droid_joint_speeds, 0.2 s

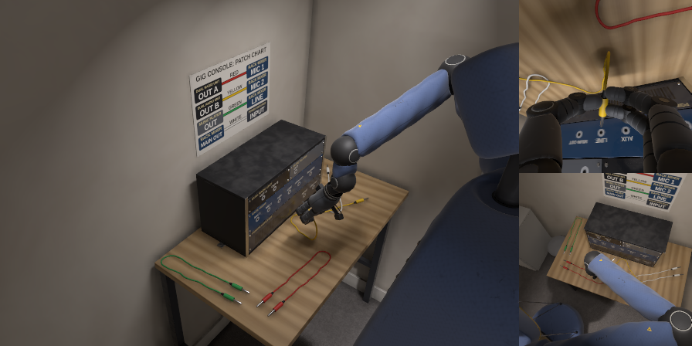R joints 99 44 -120 130 -63 -38 85, 675 -208 882, 48 0 -88, 6 100 3, 3, tips 0 -16 159, 15 8 160, -15 11 161. Torso joints 721. Base. Camera -123 597 1861, 66 -48 -58, -58 -81 1

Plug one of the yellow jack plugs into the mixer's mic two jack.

[0.13, -0.42, 0.22, -0.41, -0.12, 1.39, -0.83, 1.00, 0.000, 0.000, 0.000, 0.000, 0.000, 0.000, 0.000, 0.000, 0.000, 0.001, 0.000, 0.000, 0.00]
